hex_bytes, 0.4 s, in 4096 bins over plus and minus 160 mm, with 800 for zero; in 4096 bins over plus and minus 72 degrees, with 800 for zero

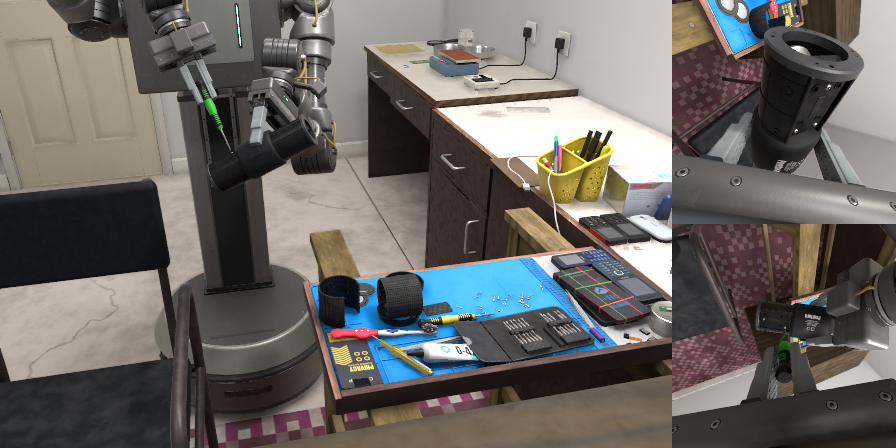R -249 284 1086, 39 85 -37, 90 -27 33, 16. L -138 376 1041, -12 65 -75, -36 -74 -57, 69. Camera 611, -1 46 89, 100 3 0

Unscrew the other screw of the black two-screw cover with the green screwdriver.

7F88208007CF7FDD5EFFF8008008008008008008AD
